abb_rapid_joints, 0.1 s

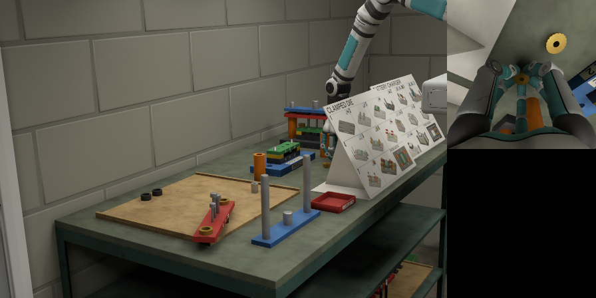R joints 25 63 85 0 32 -7, 589 -240 24, 0 0 -100, 95 -31 0, 21, tips 0 -18 145, 17 -5 146, 12 15 146, -11 15 145, -17 -6 146. Torso joints 863. Base. Camera -247 1588 544, 58 -78 -23, -81 -58 -4
MoveAbsJ [24.5,62.5,85.4,0.3,32.1,-6.6], vmax, fine, tool0;
g_MoveTo 21.5;
Set_thumb [0.0,-18.1,145.3];
Set_index [16.9,-5.2,145.8];
Set_middle [11.5,15.5,145.7];
Set_ring [-10.9,15.4,145.2];
Set_little [-17.4,-5.8,145.9];
Set_torso [863.1];
Set_base [0.0,0.0,0.0];

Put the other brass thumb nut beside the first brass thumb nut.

MoveAbsJ [24.6,63.5,84.9,0.3,31.5,-6.6], vmax, fine, tool0;
g_MoveTo 6.8;
Set_thumb [0.0,-6.3,138.5];
Set_index [-2.0,-0.4,134.8];
Set_middle [-1.3,-1.4,132.9];
Set_ring [-1.8,0.5,135.2];
Set_little [0.5,4.3,133.9];
